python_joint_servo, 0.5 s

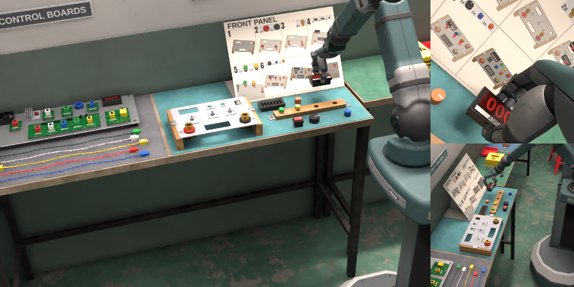R joints 90 33 103 7 1, 74 -602 97, 1 0 -100, -1 -100 0, 36, tips 15 21 124, 21 72 125, 4 72 125. Torso joints 587. Base. Camera 820 1176 1117, -16 -81 -56, -97 23 -6
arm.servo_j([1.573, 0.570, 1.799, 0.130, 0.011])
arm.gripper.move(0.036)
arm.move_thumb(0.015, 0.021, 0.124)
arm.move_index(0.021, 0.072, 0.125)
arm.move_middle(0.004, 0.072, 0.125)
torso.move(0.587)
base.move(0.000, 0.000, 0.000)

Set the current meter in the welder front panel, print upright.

arm.servo_j([1.571, 0.571, 1.799, 0.130, 0.011])
arm.gripper.move(0.021)
arm.move_thumb(0.016, 0.041, 0.119)
arm.move_index(0.020, 0.059, 0.122)
arm.move_middle(0.004, 0.064, 0.123)
base.move(0.049, 0.000, 0.000)
